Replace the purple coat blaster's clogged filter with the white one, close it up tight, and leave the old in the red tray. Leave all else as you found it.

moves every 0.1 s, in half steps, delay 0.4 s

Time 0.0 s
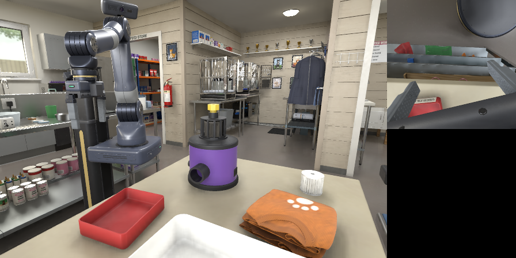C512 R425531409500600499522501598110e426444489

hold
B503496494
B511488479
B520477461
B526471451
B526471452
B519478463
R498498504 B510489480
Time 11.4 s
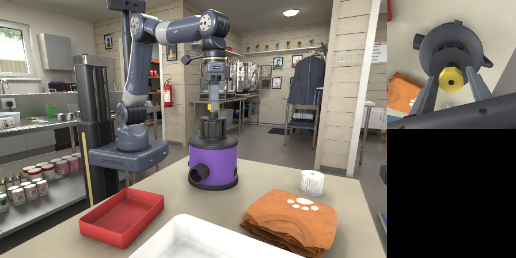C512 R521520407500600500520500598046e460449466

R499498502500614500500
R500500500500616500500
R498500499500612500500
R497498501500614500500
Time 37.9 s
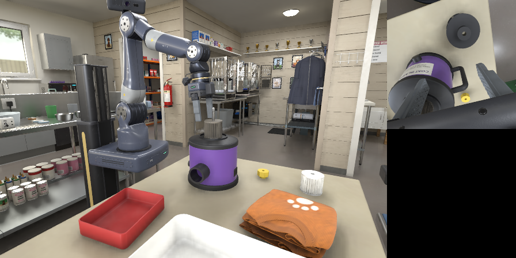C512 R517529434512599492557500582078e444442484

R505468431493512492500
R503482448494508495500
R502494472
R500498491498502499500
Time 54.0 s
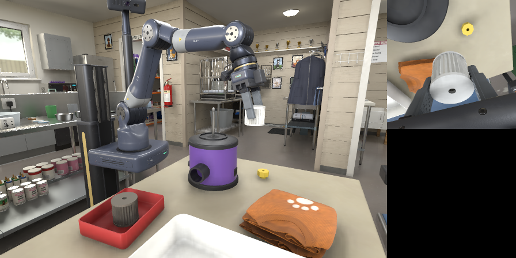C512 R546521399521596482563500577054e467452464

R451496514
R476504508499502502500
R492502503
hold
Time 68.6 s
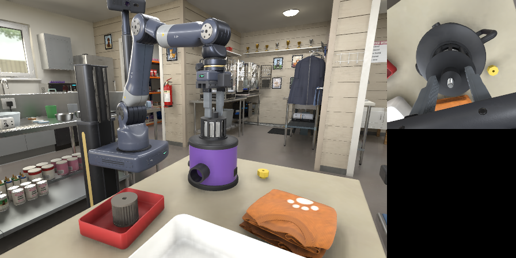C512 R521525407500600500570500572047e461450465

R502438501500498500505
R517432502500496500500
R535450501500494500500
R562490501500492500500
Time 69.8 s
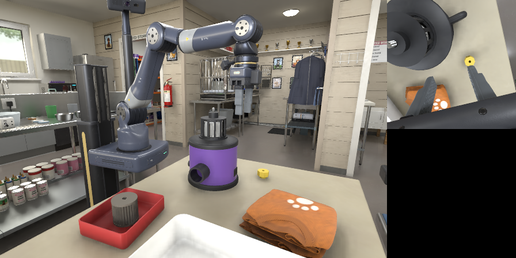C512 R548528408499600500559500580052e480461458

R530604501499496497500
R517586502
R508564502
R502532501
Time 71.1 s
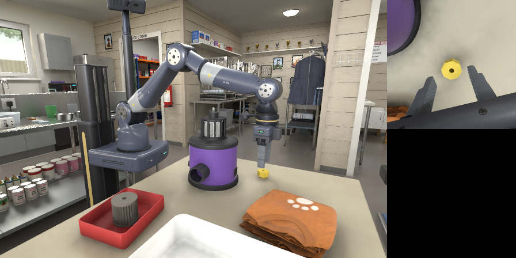C512 R562565409500600500555500583052e495478452

hold
hold
R497498501500500500460
R497498501500500500460
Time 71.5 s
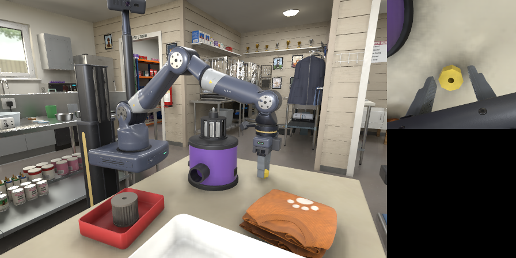C512 R562574409500600500555500583052e497481451

R499498502500500500460
R500498500500500500460
hold
hold
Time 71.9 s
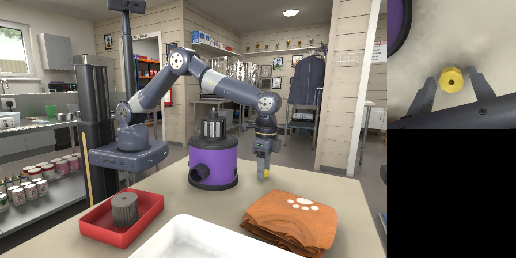C512 R562574409500600500555500583045e497481450

R497500501
hold
hold
R497468501500480500500
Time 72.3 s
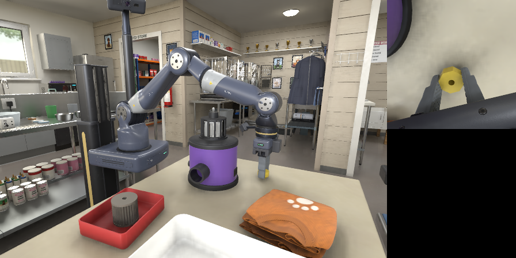C512 R562574409500600500555500583032e497481450

R496436500500456500500
R491410500501426498500
R487400500500404500500
R478396500500396500500
R470396499500392500500
R459400498500390500500
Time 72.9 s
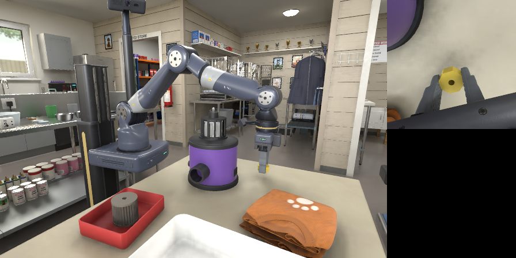C512 R562565409500600500534500594032e494476452

R452404499500392500500
R443408499502392501500
R434414499502394501500
R425420499500394500500
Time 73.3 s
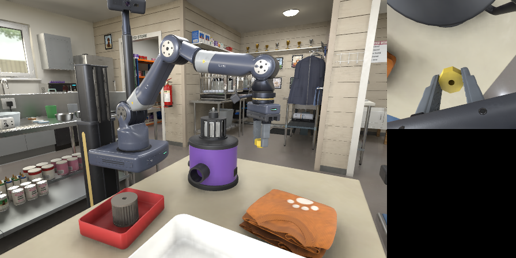C512 R556543409500600500457501590032e486467456

R417426497500394500500
R411442497500400500500
R410458498500406500500
R431486500500426500500
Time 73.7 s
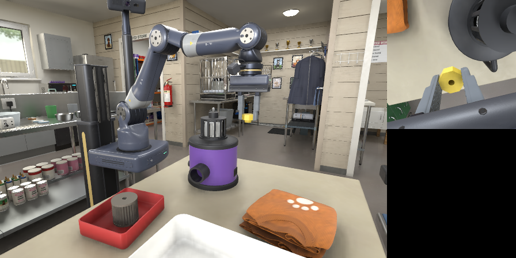C512 R541521408500600500402500521032e474457460

R456510499500448500500
R476512499499470502500
hold
hold
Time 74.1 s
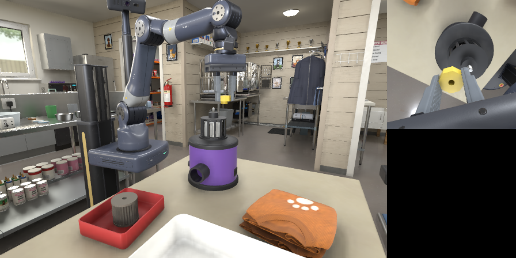C512 R525512408501600500408500460032e462450465

hold
R500508500
R500514500
R500516500
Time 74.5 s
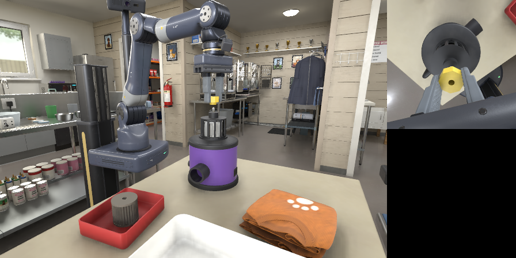C512 R521514408500600499417499444032e460449466

R500514500
hold
R497502501
hold
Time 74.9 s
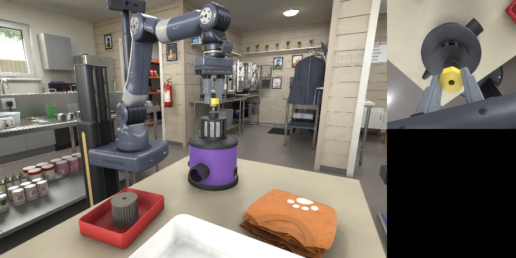C512 R521516407500600499417499444032e460449466

hold
R500504500
R500510500500508500500
R497508501500546500500
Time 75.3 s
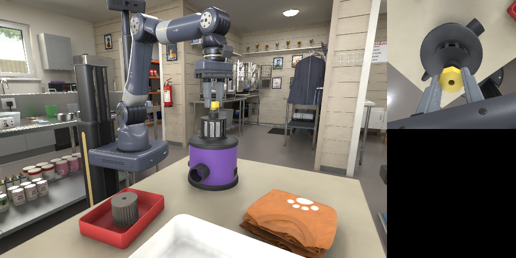C512 R521518407500600499417499444032e460449466

R499504502501588498500
R499504502500608500500
R499504502500610500500
R499504502500614500500
R499504502500612500500
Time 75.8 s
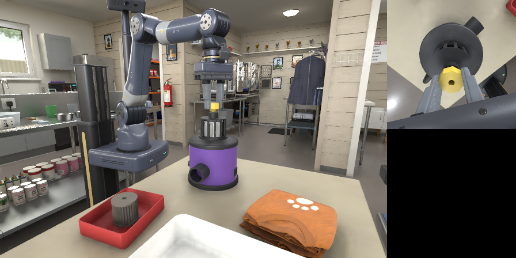C512 R521519407500600499406500466032e460449466

R499504502500614500500
R500504500500612500500
R500504500500612500500
R500504500500614500500
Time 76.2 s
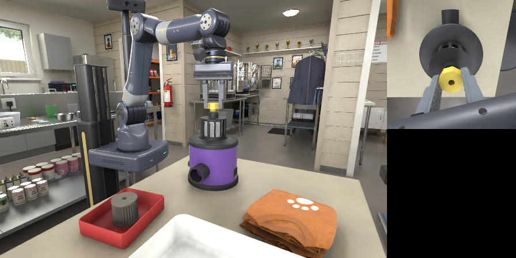C512 R521519407500600500411500547032e460449466

R500504500500614500500
R499504502499610502500
R499504502499614502500
R497504501499612502500
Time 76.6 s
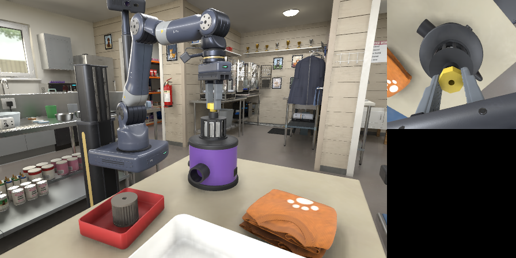C512 R521519407500600500475500597032e460449465

R497504501501610503500
R497504501501612503500
R497504501501614503500
R497504501501612503500
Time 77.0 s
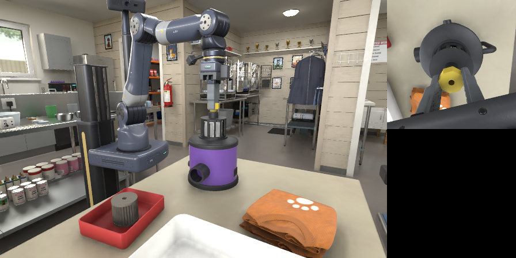C512 R521519407501600500556500583032e460449466

R497504501501614503500
R497504501502612501500
R497504501502612501500
R499504502501612503500
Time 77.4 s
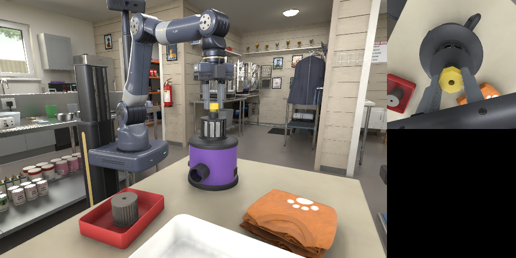C512 R521519407501600500599499514032e460449466

R499504502502612501500
R497504501502614501500
R497504501502612501500
R499504502502614501500
